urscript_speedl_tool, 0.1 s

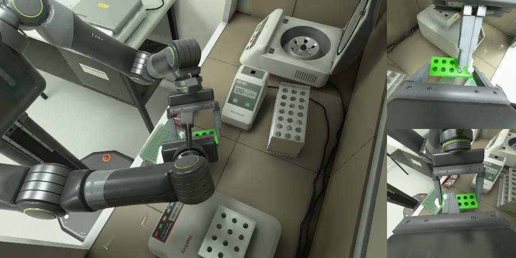R -62 571 306, -11 64 76, 99 0 14, 0. L -43 613 322, 9 72 -69, -99 0 -13, 100. Camera 782, -7 87 49, 100 9 0

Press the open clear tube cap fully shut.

speedl(in_tool([-0.016, 0.004, 0.018, 0.00, 0.00, 0.00]), a=5) # right
rq_move(254) # right
speedl(in_tool([0.000, 0.000, 0.000, -0.01, 0.02, -0.01]), a=5) # left
rq_move(46) # left
